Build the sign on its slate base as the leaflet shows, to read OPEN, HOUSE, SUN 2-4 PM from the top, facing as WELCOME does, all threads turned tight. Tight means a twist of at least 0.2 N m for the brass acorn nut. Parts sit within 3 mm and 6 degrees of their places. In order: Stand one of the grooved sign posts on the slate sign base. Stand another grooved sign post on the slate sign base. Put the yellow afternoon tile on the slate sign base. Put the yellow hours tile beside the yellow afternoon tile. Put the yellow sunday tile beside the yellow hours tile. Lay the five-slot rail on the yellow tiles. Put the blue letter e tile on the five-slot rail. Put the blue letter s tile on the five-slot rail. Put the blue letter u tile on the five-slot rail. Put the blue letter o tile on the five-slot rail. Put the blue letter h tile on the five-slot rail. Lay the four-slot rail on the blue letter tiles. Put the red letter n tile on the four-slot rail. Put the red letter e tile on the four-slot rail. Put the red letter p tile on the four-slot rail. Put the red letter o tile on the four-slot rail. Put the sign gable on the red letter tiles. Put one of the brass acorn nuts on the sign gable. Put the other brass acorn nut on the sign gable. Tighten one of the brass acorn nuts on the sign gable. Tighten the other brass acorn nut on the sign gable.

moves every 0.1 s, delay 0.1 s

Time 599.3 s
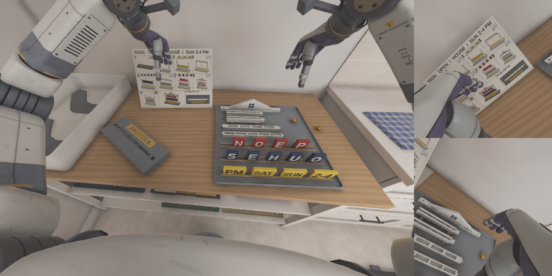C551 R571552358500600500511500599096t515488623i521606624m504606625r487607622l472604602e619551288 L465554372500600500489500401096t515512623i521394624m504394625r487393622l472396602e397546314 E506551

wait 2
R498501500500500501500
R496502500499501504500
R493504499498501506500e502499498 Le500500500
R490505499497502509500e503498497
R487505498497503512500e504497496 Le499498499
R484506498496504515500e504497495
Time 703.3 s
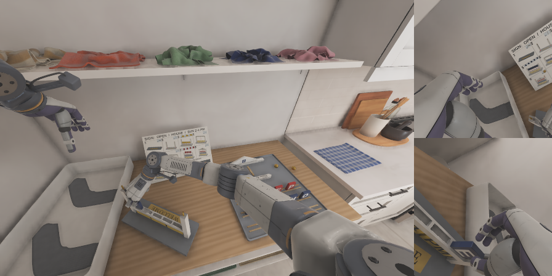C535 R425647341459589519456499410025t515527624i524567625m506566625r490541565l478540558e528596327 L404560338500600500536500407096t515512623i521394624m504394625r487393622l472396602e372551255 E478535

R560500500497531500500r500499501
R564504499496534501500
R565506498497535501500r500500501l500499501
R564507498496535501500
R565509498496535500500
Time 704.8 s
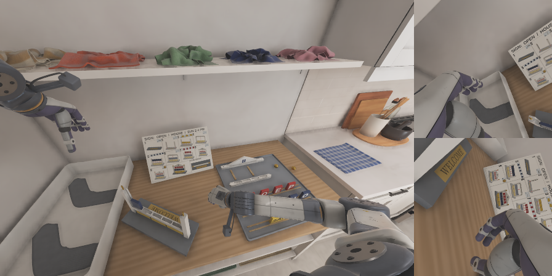C535 R517659341514594531417495555024t515527624i524567625m506566625r490540566l479539560e609602297 L404560338500600500536500407096t515512623i521394624m504394625r487393622l472396602e371551255 E478535

R565509504497536499500
R564509505497535499500
R561510505497533499500e516480491
R550509504498528500500e511484495
R537509503499521500500
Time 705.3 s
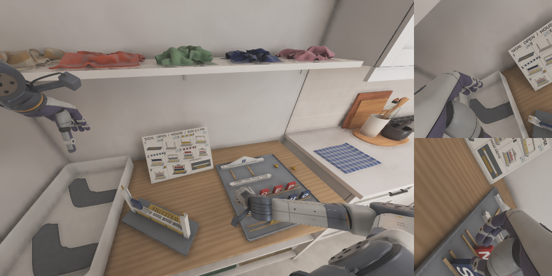C535 R550663342528595512464499593024t515527624i524567625m506566625r490540566l479539560e621592288 L404559338500600500536500407096t515512623i521394624m504394625r487393622l472396602e371551255 E478535

R520506502499512499500
R509503501499505499500
hold
hold
hold
R499508500
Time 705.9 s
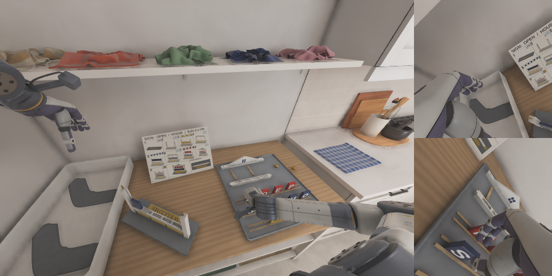C535 R556665343530595508475500597024t515527624i524567625m506566625r490540566l479539560e622590287 L404559338500600500536500407096t515512623i521394624m504394625r487393622l472396602e371551255 E478535

R499516499t500505500i500496500m500496500
R499521499
R499519500501500500500t500505500i500495500m500496500
R500512500t500505500i500495500m500496500
Ri500495500m500496500
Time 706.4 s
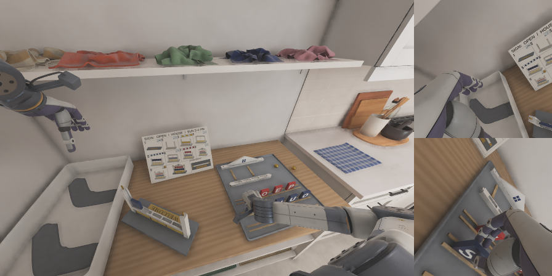C535 R555671342530595508475500597016t515532624i524563625m506563625r490540566l479539560e620595286 L404559338500600500536500407096t515512623i521394624m504394625r487393622l472396602e371551255 E478535

Rt500504500i500495500m500496500
R500500500t499500500i500497500m500496500
Rt500502499i500499500m501500500
Rt500507498i499498499m500499499r500500499l500500499
Rt501512496i499496498m500498498r500500497l501500497
